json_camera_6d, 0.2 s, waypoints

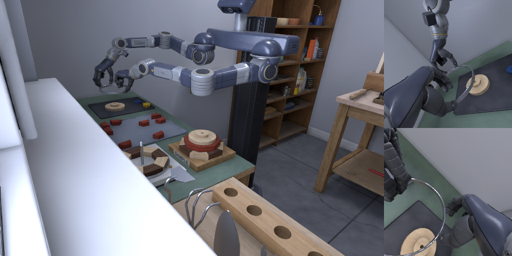R -479 -241 1369, -5 90 43, -69 28 -67, 46, tips 14 16 124, 24 77 125, 7 77 125, -10 40 66, -22 39 59. L -357 -210 1289, -40 70 59, 72 64 -27, 26, tips 15 -25 125, 24 -67 125, 7 -66 125, -10 -40 66, -22 -39 59. Base. Camera 533, 4 -91 -42
{"right": {"position": [-0.479, -0.241, 1.369], "rotation": [0.721, 0.328, -0.610, -0.691, 0.279, -0.667], "gripper": 0.046, "thumb": [0.014, 0.016, 0.124], "index": [0.024, 0.077, 0.125], "middle": [0.007, 0.077, 0.125], "ring": [-0.010, 0.040, 0.066], "little": [-0.022, 0.039, 0.059]}, "left": {"position": [-0.357, -0.210, 1.289], "rotation": [0.566, -0.325, 0.758, 0.724, 0.636, -0.268], "gripper": 0.026, "thumb": [0.015, -0.025, 0.125], "index": [0.024, -0.067, 0.125], "middle": [0.007, -0.066, 0.125], "ring": [-0.010, -0.040, 0.066], "little": [-0.022, -0.039, 0.059]}, "base": [0.000, 0.000, 0.000]}

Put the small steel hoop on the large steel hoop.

{"right": {"position": [-0.455, -0.218, 1.325], "rotation": [0.730, 0.315, -0.607, -0.682, 0.287, -0.672], "gripper": 0.043, "thumb": [0.021, 0.018, 0.124], "index": [0.025, 0.074, 0.125], "middle": [0.007, 0.077, 0.125], "ring": [-0.010, 0.040, 0.066], "little": [-0.021, 0.039, 0.059]}, "left": {"position": [-0.335, -0.189, 1.255], "rotation": [0.557, -0.334, 0.760, 0.730, 0.634, -0.256], "gripper": 0.011, "thumb": [0.017, -0.045, 0.120], "index": [0.024, -0.067, 0.125], "middle": [0.007, -0.066, 0.125], "ring": [-0.010, -0.040, 0.066], "little": [-0.021, -0.039, 0.059]}, "base": [0.000, 0.000, 0.000]}
